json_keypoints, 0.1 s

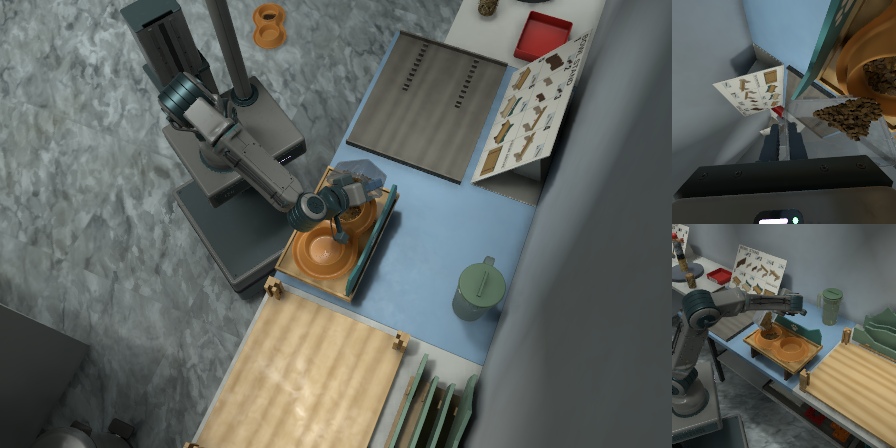R 533 204 262, -6 87 -50, -57 -44 -69, 12. Base. Camera 1022 -195 1502, -34 20 -92, 57 82 -4
{"arm": {"points": [540.6, 99.8, 321.9, 542.2, 210.6, 273.3, 524.0, 196.7, 251.2]}, "base": [0.0, 0.0, 0.000]}

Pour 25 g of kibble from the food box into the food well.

{"arm": {"points": [539.2, 101.6, 322.0, 537.3, 210.0, 269.7, 525.9, 201.3, 255.8]}}
